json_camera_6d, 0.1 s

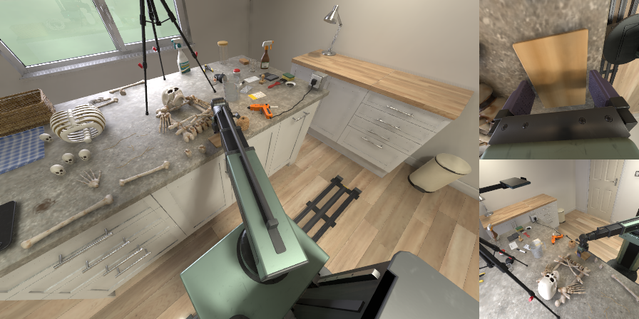R -98 -136 893, 0 65 76, 63 59 -51, 94. Base. Camera 1526, 0 -65 -76
{"arm": {"position": [-0.098, -0.136, 0.893], "rotation": [0.778, -0.476, 0.410, 0.628, 0.590, -0.506], "gripper": 0.094}, "base": [0.000, 0.000, 0.000]}

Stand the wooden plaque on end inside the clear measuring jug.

{"arm": {"position": [-0.098, -0.129, 0.902], "rotation": [0.778, -0.476, 0.410, 0.628, 0.591, -0.506], "gripper": 0.094}, "base": [0.000, 0.000, 0.000]}
